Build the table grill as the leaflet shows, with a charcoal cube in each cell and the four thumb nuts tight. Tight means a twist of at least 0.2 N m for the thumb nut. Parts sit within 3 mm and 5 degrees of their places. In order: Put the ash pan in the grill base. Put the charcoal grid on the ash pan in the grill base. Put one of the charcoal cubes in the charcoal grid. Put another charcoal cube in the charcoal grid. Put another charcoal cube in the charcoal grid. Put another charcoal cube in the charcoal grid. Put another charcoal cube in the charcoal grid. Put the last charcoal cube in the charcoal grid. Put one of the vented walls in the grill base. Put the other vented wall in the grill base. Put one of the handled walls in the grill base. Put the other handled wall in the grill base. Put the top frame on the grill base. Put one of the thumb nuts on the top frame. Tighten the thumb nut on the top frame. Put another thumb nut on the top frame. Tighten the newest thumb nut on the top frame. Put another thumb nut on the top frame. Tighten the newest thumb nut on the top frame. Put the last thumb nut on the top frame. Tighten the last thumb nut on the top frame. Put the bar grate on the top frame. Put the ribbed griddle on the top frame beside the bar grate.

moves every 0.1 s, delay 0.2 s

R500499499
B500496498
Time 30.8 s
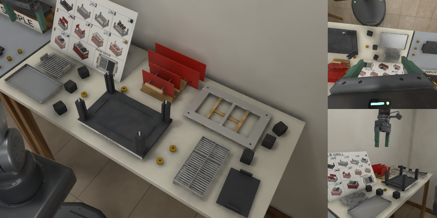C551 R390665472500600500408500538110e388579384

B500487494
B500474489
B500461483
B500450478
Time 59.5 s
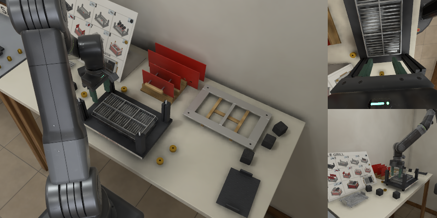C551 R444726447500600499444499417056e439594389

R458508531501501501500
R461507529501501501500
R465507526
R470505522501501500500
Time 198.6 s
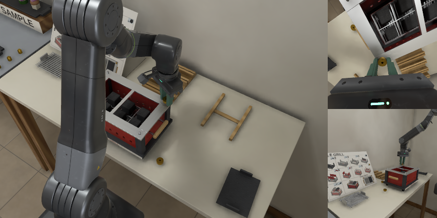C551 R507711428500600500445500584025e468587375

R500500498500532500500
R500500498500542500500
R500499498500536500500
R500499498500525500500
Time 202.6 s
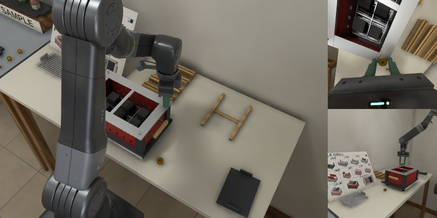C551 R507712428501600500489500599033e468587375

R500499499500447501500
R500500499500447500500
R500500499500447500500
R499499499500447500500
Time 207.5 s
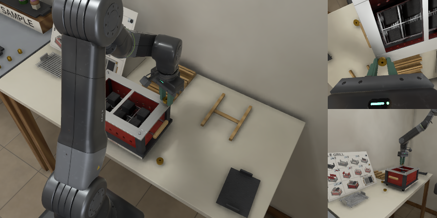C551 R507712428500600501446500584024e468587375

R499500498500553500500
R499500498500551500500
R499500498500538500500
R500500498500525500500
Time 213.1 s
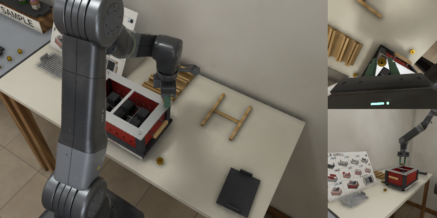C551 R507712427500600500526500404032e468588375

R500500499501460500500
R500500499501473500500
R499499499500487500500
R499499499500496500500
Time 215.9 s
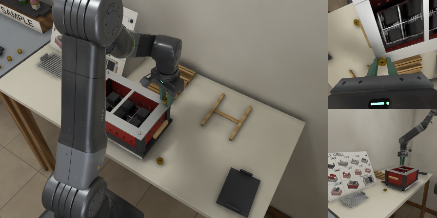C551 R507712428500600500438500579025e468587375

R499500498500553501500
R499500498500553501500
R499500498500553500500
R499499498500553500500
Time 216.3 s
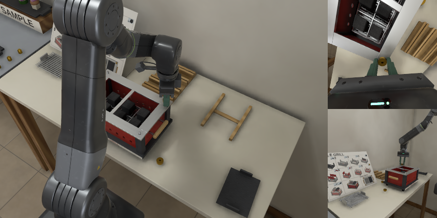C551 R507712428500600500523500597025e468587375

R499499498500553500500
R499499498500554500500
R500499498500554500500
R500499498500551500500
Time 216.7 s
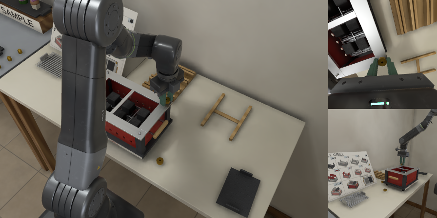C551 R507712428500600500586500551025e468587375

R500499498500539500500
R500499498500526500500
R500499499500514500500
hold
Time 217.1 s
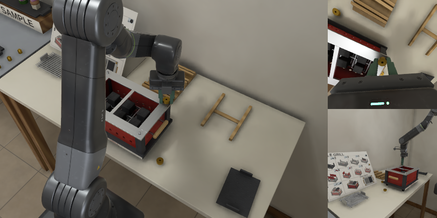C551 R507712428500600500599500488025e468587375

hold
R500499498500491500510
R500499498500480500508
R500499498500465500500
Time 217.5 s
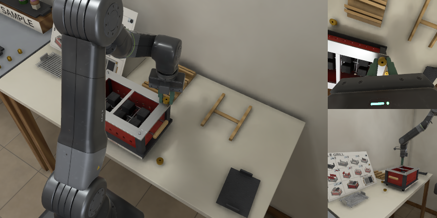C551 R507712428500600500598500481025e468587375

R500499499500453500500
R499500499500448500500
R499500499500447500500
R500499499500447500500
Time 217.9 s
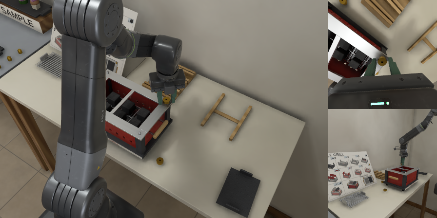C551 R507712427500600500593500537033e468587375

R500499499500447500500
R500499499500447500500
R499500499500447500500
R499500499500447500500
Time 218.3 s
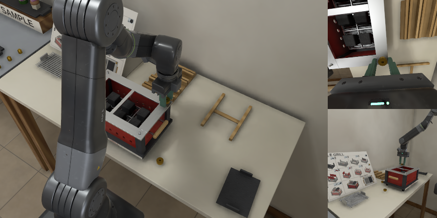C551 R507712427500600500547500588033e468587375

R500499499500447500500
R500499499500447500500
R500499499500447500500
R499500499500447500500
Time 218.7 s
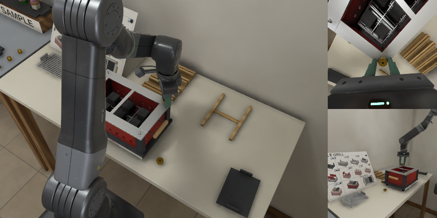C551 R507712427500600500460500592033e468587375

R499500499500447500500
R500499499500446500500
R500499499500446500500
R500499499500447500500
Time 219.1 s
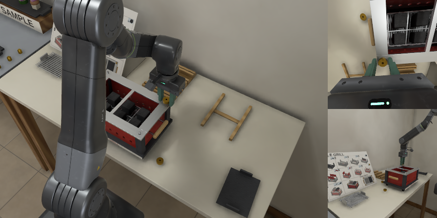C551 R507712427500600500406500535033e468587375

R499499499500447500500
R499499499500447499500
R500500499500447499500
R500500499500447500500
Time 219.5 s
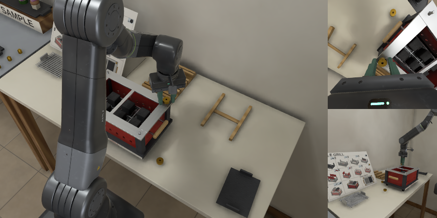C551 R507712427500600500410500457033e468587375

R500499499500447500500
R499499499500447500500
R499499499500447500500
R500500499500447500500
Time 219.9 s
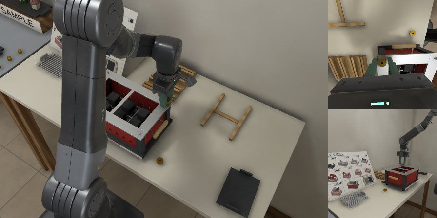C551 R507712427500600500468500405033e468587375

R500500499500447500500
R500499499500447500500
R499499499500449500500
R499499499500460500500
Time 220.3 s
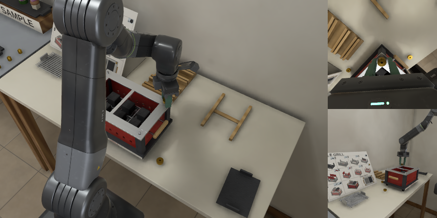C551 R507712427500600500545500411033e468588375

R500500499500474500500
R500499499500487500500
hold
hold
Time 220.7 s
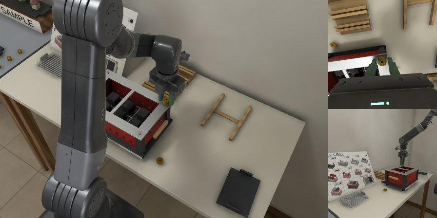C551 R507712427500600499584499445033e468588375

hold
R500500499501509500467
R500500499501520500500
R500499499500534500500
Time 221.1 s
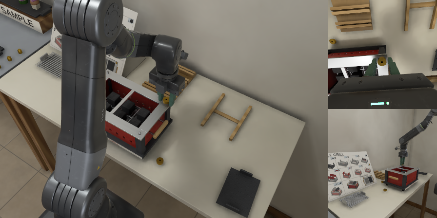C551 R507712427500600500582500442033e468587375

R499499499500546500500
R499500499500552500500
R500500498500553500500
R500500498500553500500
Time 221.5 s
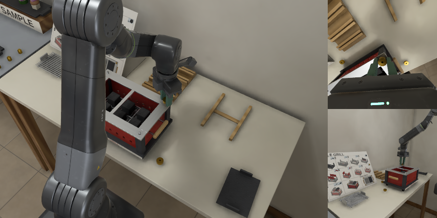C551 R506712428500600500532500405024e468587375

R500500498500551500500
R500500498500538500500
R500500498500525500500
R500500498500519500500
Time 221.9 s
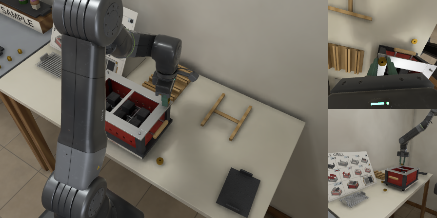C551 R506712428500600500467500406024e468587375

R500500498500517500500
R500499499500494500500
hold
hold
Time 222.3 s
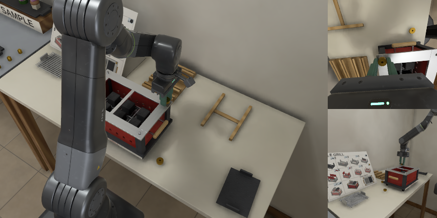C551 R506712428500600500450500414024e468588375

hold
hold
R500499499500509500500
R500499498500520500500
R500499498500535500500
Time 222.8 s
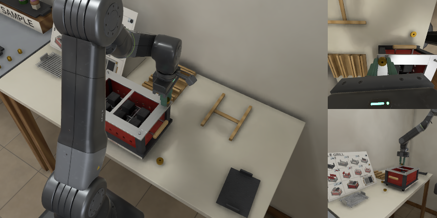C551 R506712428500600500453500412024e468588375

R500500498500547500500
R500500498500553500500
R500500498500555500500
R500500498500555500500
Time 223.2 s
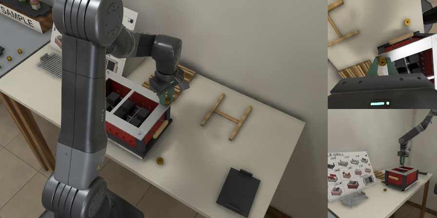C551 R507712428500600500412500452024e468588375

R500500498500554500500
R500500498500555500500
R499500498500555499500
R499500498500554499500
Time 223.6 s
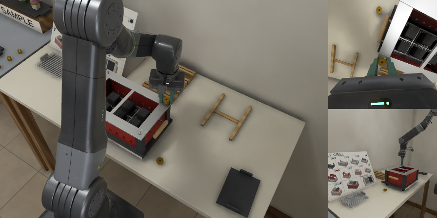C551 R507712428500600500405500531024e468588375

R499500498500554500500
R499500498500555500500
R499500498500555500500
R500499499500500500500
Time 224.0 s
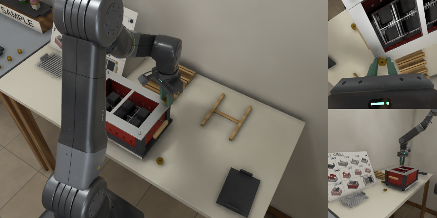C551 R507712428500600500458500591024e468588375

hold
R500499499
hold
hold
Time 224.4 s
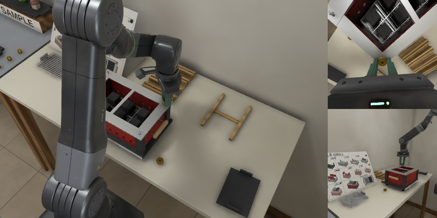C551 R507712428500600500468500595025e468588375

R499499499500501500500
R499499499500508500500
R499499499500517500500
R500499499500531500500
R500499499500543500500
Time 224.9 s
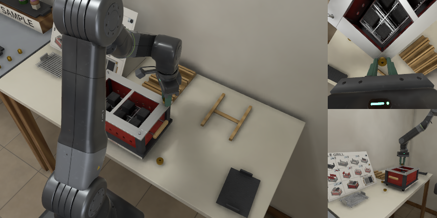C551 R506712428500600500479500598025e468588375

R500499499500548500500
R500499499500548500500
R500500499500548500500
R499500499500549499500
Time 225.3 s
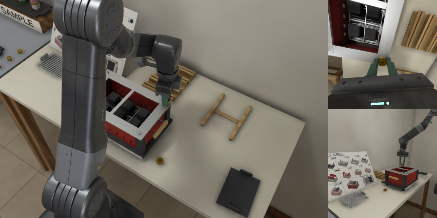C551 R507712428500600500544500590026e468588375

R499500499500549499500
R500499499500548500500
R500499499500549500500
R500499499500547500500
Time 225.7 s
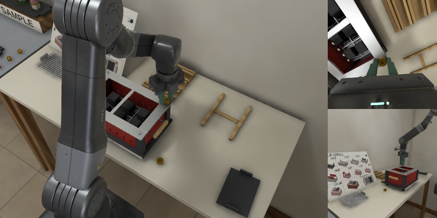C551 R507712428500600499592500538025e468588375

R500499499500536500500
R500500499501524500500
R500500499501513500500
hold
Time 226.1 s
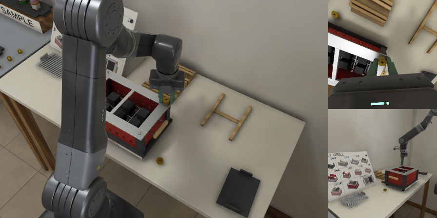C551 R507712428500600500599500485025e468588375

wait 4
R500499499500500499519
hold
hold
hold
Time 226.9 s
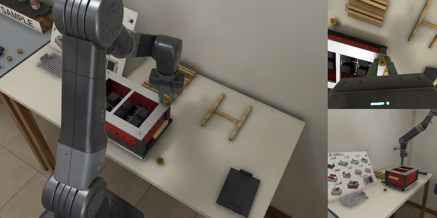C551 R507712428500600500598500481028e468588375

R499494499
R499482499500499500500
R499476496500491500500
R499477490501477501500
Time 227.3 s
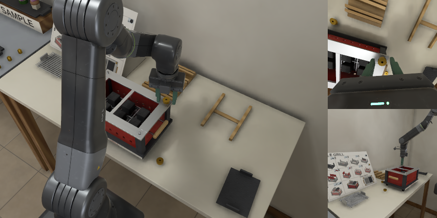C551 R507710428500600500598500481043e467586373

R499485484503465501500
R499496481504456501500
R498504480504452500500
R498506480504451499500
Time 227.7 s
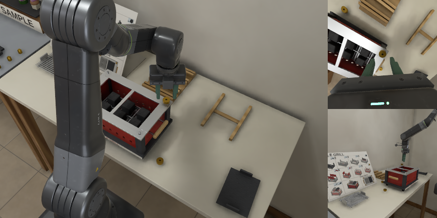C551 R506702423499600503598500520043e465583365

R498505480504451498500
R498505480505451498500
R498506480505451498500
R498506480505451497500
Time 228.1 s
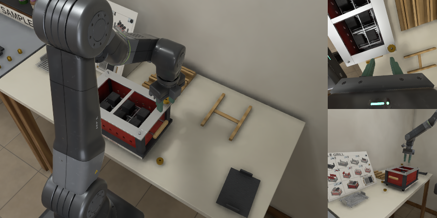C551 R506705415497600508559496581043e464581359

R499505480506451496500
R498505480506451496500
R498506480506451495500
R498506480506451494500
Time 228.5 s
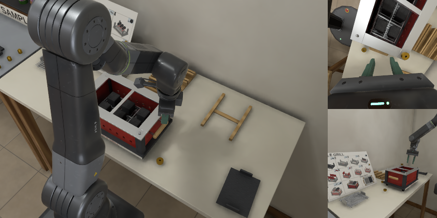C551 R505707406494599513489486599043e464580355

R498508480506451494500
R498513480507452494500
R498519480508452493500
R498525481508451492500
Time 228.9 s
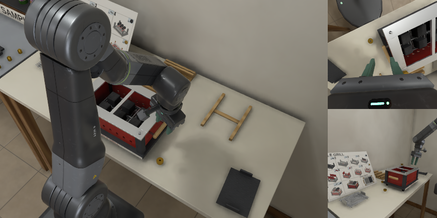C551 R504710399492598517432482571043e465579352

R499528481507453492500
R499528483507457492500
R499525485507463492500
R498521487506470493500
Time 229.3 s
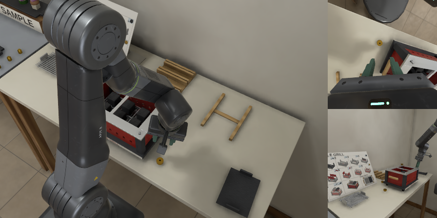C551 R504720390488597521401487507043e472582356

R498516490504477495500
R499510493503484497500
R499506496502491498500
hold
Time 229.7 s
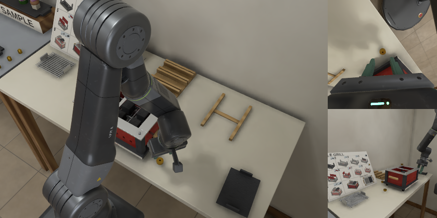C551 R503730385487596524409498458043e482586361

hold
hold
hold
hold
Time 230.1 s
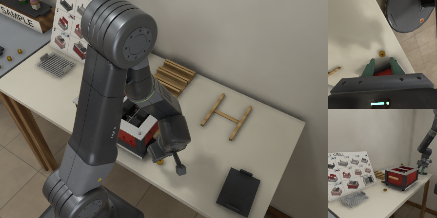C551 R503731384487596525411500454043e483586361

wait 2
R499507502
R498515504
R497521506
R496523506
R496522506
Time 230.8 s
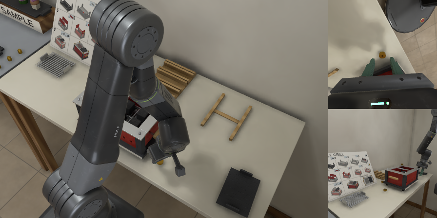C551 R503736385487596525411500454043e486588365

R497518505
R498513503
R498508501
hold
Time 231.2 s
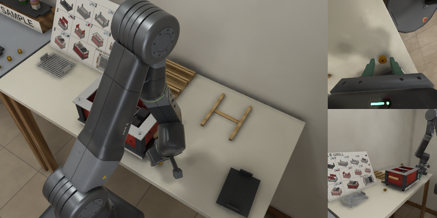C551 R502745388487596525411500454043e494596375

hold
R499500500
hold
hold
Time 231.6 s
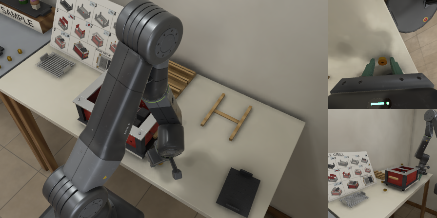C551 R501746388487596525411500454043e495597376

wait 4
R500499499500499500460
R500499499500499500460
R499500499500500500460
hold
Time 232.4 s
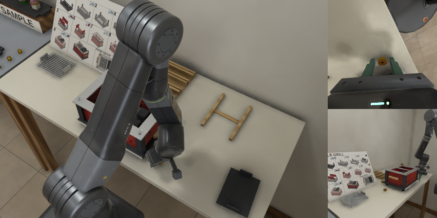C551 R501746388487596525412500453043e495597375

R499499500500500500462
hold
R500494498
R502483495
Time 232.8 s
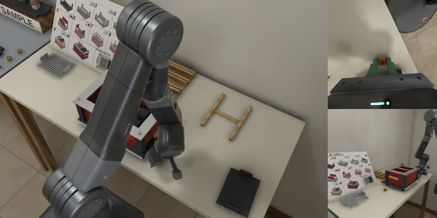C551 R501746388487596525412500453025e495597375

R503470492
R503460490
R500454493500493499500
R494453500500480500500
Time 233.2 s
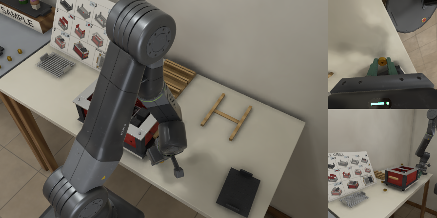C551 R502739386487596525412500453025e489592369

R488456505499468500500
R486462507499458500500
R484466507500453500500
R484468508500452501500
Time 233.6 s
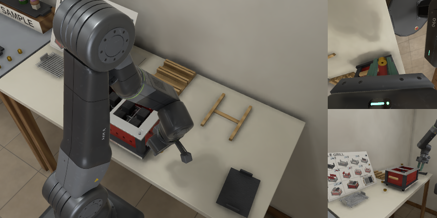C551 R499718386480596518433500425025e469580352

R484472507500451501500
R485480507500451501500
R485487507500452501500
R486492507500452501500
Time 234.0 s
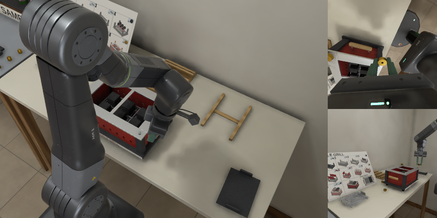C551 R493705389473596499501499400025e462579349

R488495507501454500500
R489496506501457500500
R491501505500465500500
R493511504500475501500
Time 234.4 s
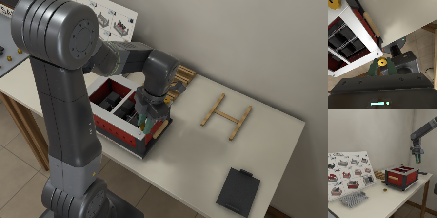C551 R488702392478596483560499420025e460579352

R496516502500485501500
R499514501500493500500
R500508500
R500503499501500500500
